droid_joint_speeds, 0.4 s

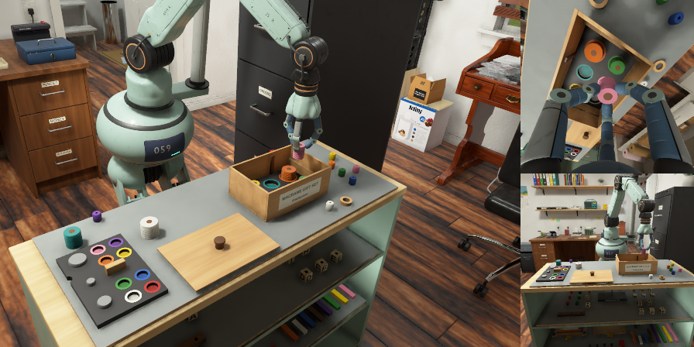R joints -22 28 90 -4 53 19, 487 204 966, 0 1 -100, 100 9 1, 27, tips 0 -20 146, 19 11 147, -19 11 146. Torso joints 267. Base. Camera 1260 -538 1506, -67 53 -52, 59 81 6

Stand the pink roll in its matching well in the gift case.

[0.21, 0.20, 0.01, 0.03, -0.22, -0.22, 0.92, 0.000, 0.000, 0.000, 0.000, 0.000, 0.000, 0.000, 0.000, 0.000, 0.000, 0.000, 0.000, 0.000]
